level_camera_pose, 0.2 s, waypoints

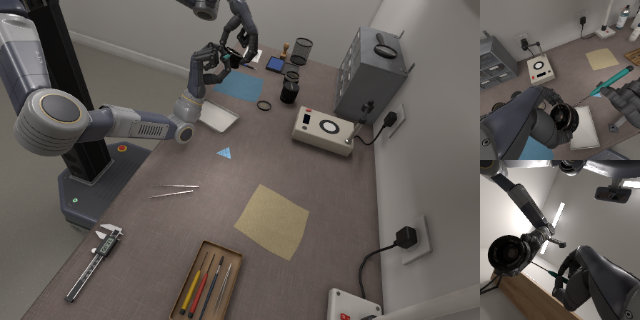R 24 331 641, 84 -46 27, -54 -72 44, 0, tips 18 35 107, 19 54 108, 7 45 64, -10 43 57, -22 42 52. L 38 376 735, -33 91 -27, -92 -25 30, 55, tips 16 -13 124, 24 -83 125, 6 -84 125, -10 -43 55, -22 -42 51. Camera 596, 12 75 65, 99 -16 0
R506583410584454527446428544000t500500500i500500500m500500500r500500500l500500500 L510594434467591473408475530055t500500500i500500500m500500500r500500500l500500500

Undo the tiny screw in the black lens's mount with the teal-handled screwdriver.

Rt501505498i501495497 L510594434467591473408475530040t503458487i498521497m500521495
